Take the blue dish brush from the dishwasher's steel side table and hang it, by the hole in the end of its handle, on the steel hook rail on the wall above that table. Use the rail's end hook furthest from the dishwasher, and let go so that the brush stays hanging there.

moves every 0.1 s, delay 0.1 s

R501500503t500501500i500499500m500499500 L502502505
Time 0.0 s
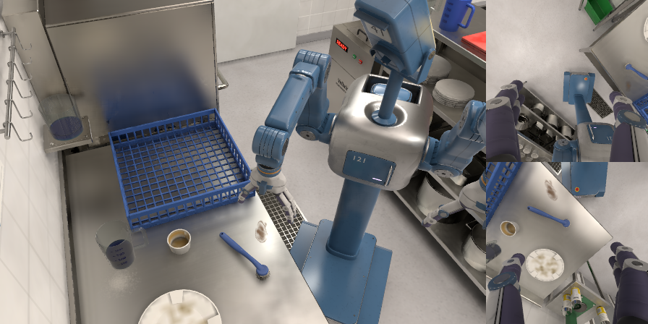C545 R514711419500600500592500460126t500425646i512574647m488574647e548646499 L617676374500600500408500540126t500575645i512426647m488426647e648651446

R501499502500502500500t500512500i500488500m500488500 L502500505
R500502502500504500500
R499508502502510501500t500511499i500489499m500489499
R497514503503518502500t500507499i500490499m500490499
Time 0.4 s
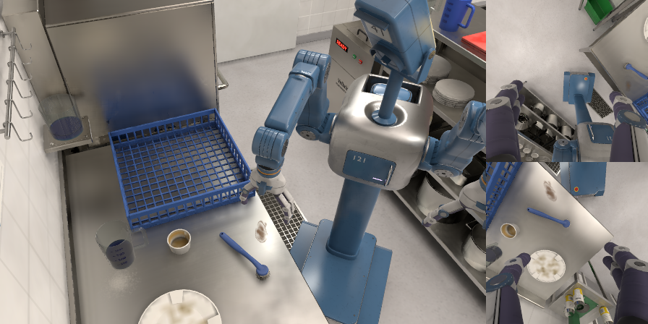C545 R514712420500600501590500456110t500436646i512563647m488563647e548647499 L617675374500600500408500540126t500575645i512426647m488426647e648652445

R496521504504525503500t500506500i500489500m500489500
R495527505505531503500t500506500i500488500m500488500
R494530506505535505500t500506500i500488500m500488500
R493532507504536506500t500507500i500488500m500488500
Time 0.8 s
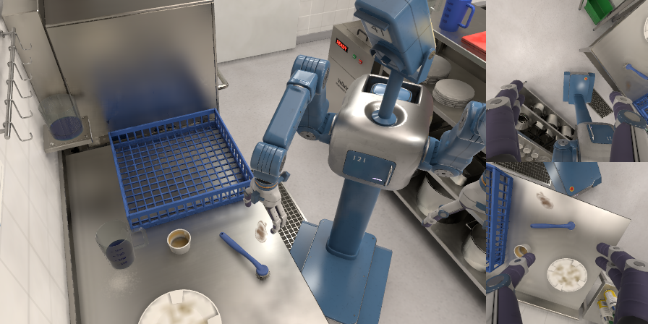C545 R511722421497600508564508424090t500443646i512551647m488551647e547648495 L617676374500600500408500540126t500575645i512426647m488426647e648652445

R494534507504537507500t500508500i500488500m500488500
R495534508504536507500t500509500i500488500m500488500
R496535508504535508500t500509500i500488500m500488500
R495537508503534509500t500509500i500495500m500495500
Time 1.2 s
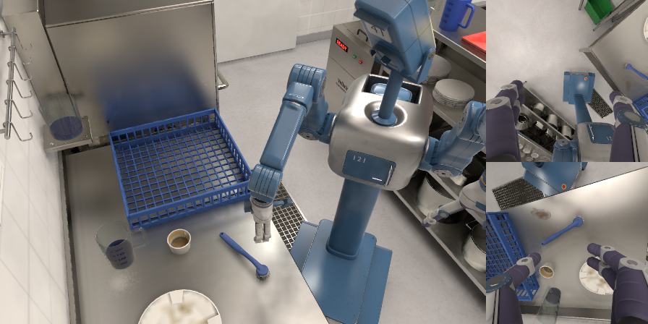C545 R508738423494598517514518403067t500452646i512537647m488537647e545652489 L617676374500600500408500540126t500575645i512426647m488426647e648652445

R496538509503533509500t500509500i500495500m500495500
R497539509503531510500t500511500i500497500m500497500
R497542510502529510500t500501500i500499500m500499500
R498544510501528510500t500508499i500492499m500492499
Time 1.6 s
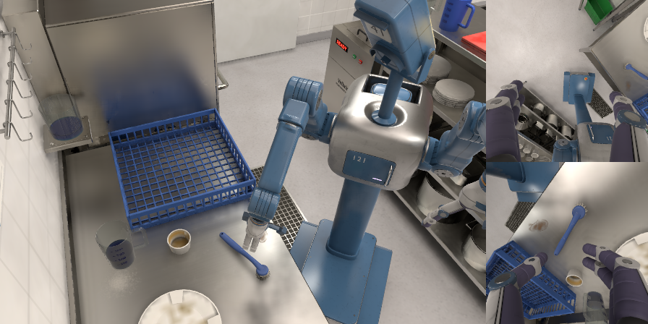C545 R506756426491596526463521409050t500463646i512531647m488531647e542657482 L617676374500600500408500540126t500575645i512426647m488426647e648652445

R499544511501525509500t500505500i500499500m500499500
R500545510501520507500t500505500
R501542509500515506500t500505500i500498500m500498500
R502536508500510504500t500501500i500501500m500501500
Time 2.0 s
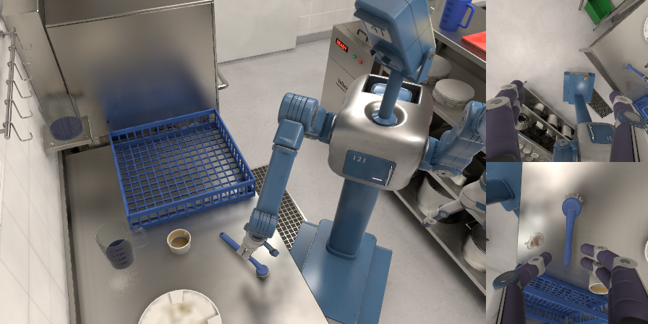C545 R505776430489594532433517428043t500468645i512529647m488529647e539665474 L617676374500600500408500540126t500575645i512426647m488426647e648652445

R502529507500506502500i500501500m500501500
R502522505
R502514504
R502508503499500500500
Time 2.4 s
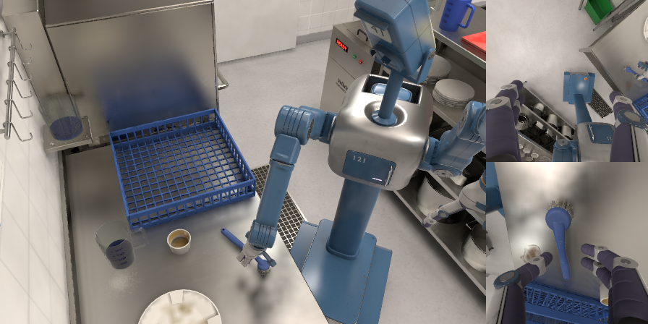C545 R506788432489594533427515433043t500469645i512529647m488529647e536672469 L617676374500600500408500540126t500575645i512426647m488426647e648652445

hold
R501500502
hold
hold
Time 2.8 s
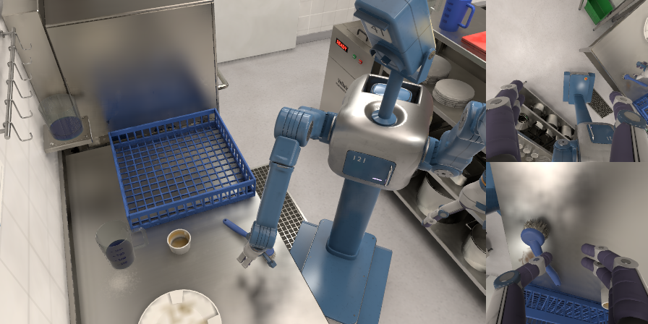C545 R506790432489594532427514433043t500469645i512529647m488529647e536673468 L617676374500600500408500540126t500575645i512426647m488426647e648652445

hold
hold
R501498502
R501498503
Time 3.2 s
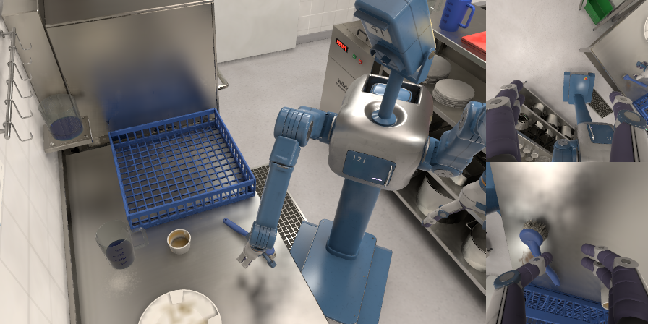C545 R506790432489594532427514433043t500469645i512529647m488529647e536673468 L617676374500600500408500540126t500575645i512426647m488426647e648652445

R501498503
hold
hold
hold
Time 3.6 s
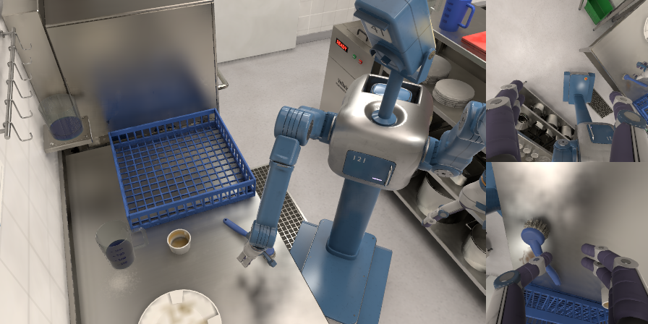C545 R506789433489594532427514433043t500469645i512529647m488529647e536673469 L617676374500600500408500540126t500575645i512426647m488426647e648652445

R501495503
R502490507500499501500
R505488517500498501500
R509488526500497500500
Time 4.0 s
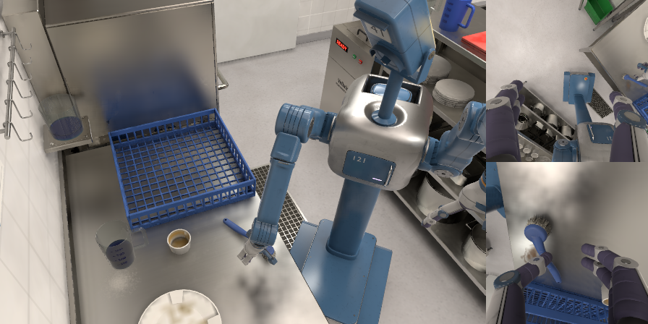C545 R507787435488594532427514433043t500469645i512530647m488530647e537671470 L617676374500600501408500540126t500575645i512426647m488426647e648652445

R511493532500497500500
R510500534500497500500
R508506528500497500500
R506509520500497500500
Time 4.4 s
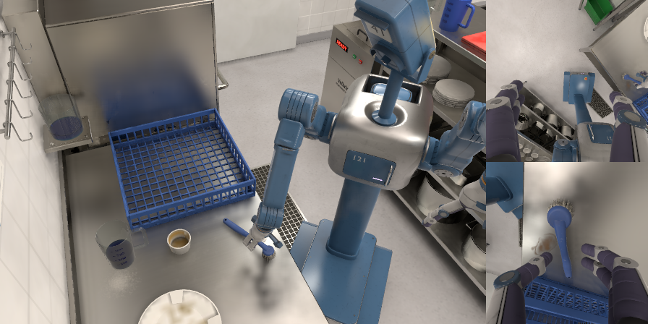C545 R511786448487594531431514429043t500469645i512530647m488530647e539663476 L617675374500600500408500540126t500575645i512426647m488426647e648652445

R503508511
R502506505
hold
R500500502
